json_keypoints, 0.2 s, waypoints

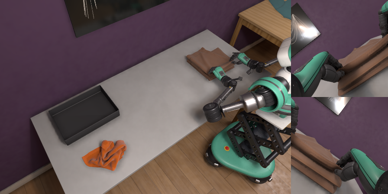R 492 -122 62, 70 10 -71, 70 8 71, 4, tips 16 32 124, 22 51 126, 3 51 127, -13 47 122, -27 88 110. L 492 89 63, 69 -12 -71, -70 12 -70, 0, tips 17 -36 124, 22 -52 126, 2 -50 126, -13 -48 122, -28 -49 109. Base. Camera -132 1179 1279, 48 -35 -80, -59 -81 0
{"right": {"points": [407.7, -134.2, 146.9, 483.4, -122.8, 53.7, 500.1, -120.8, 70.5], "thumb": [15.9, 32.4, 123.9], "index": [22.1, 51.4, 126.0], "middle": [3.1, 50.8, 127.5], "ring": [-12.6, 46.6, 122.0], "little": [-27.5, 88.1, 109.6]}, "left": {"points": [409.3, 103.3, 148.7, 485.1, 90.1, 56.1, 499.1, 87.7, 70.1], "thumb": [16.7, -36.0, 124.3], "index": [21.9, -52.1, 126.2], "middle": [1.9, -49.5, 125.9], "ring": [-12.9, -47.6, 122.0], "little": [-28.0, -49.3, 109.5]}, "base": [0.0, 0.0, 0.000]}

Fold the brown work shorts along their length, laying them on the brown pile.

{"right": {"points": [396.3, -134.4, 141.1, 474.5, -122.6, 50.3, 488.4, -121.0, 64.7], "thumb": [20.7, 74.2, 101.9], "index": [17.9, 24.2, 111.2], "middle": [5.7, 33.7, 117.4], "ring": [-12.6, 46.5, 122.0], "little": [-27.0, 88.2, 109.6]}, "left": {"points": [397.1, 103.7, 142.5, 474.5, 90.2, 51.3, 488.3, 87.8, 65.5], "thumb": [21.1, -78.9, 99.4], "index": [17.5, -23.2, 111.3], "middle": [5.7, -36.1, 117.8], "ring": [-12.8, -47.3, 121.9], "little": [-27.9, -50.1, 109.4]}}
